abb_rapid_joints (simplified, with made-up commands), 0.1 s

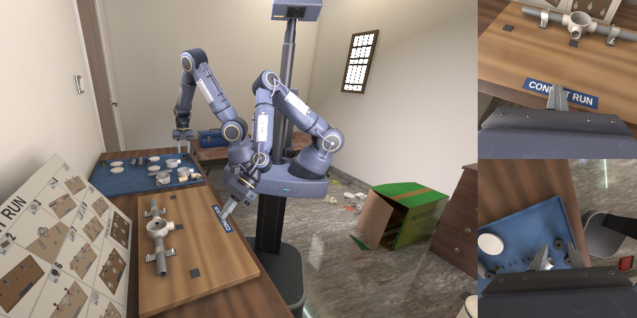R joints 88 13 -30 114 25 39 -156, -76 -529 60, 0 0 -100, -37 93 0, 39. L joints -81 74 -47 115 -39 -32 64, 415 -150 36, 50 -46 -73, -67 -74 1, 0. Torso joints 533. Base. Camera 1002 16 478, -91 -19 -36, -22 98 4
T_ROB_R: MoveAbsJ [88.5,13.1,-30.3,113.9,25.5,39.1,-156.3], v10, fine, tool0;
T_ROB_R: g_MoveTo 39.4;
T_ROB_L: MoveAbsJ [-81.1,73.5,-47.0,115.3,-38.5,-31.8,63.8], v10, fine, tool0;
T_ROB_L: g_MoveTo 0.0;
Set_torso [532.5];
Set_base [0.0,0.0,0.0];

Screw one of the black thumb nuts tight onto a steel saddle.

T_ROB_R: MoveAbsJ [88.8,14.0,-29.8,114.3,26.5,38.0,-157.2], v40, fine, tool0;
T_ROB_L: MoveAbsJ [-79.7,73.8,-45.3,115.0,-40.9,-30.0,64.7], v150, fine, tool0;
T_ROB_L: g_MoveTo 0.4;
Set_torso [531.3];
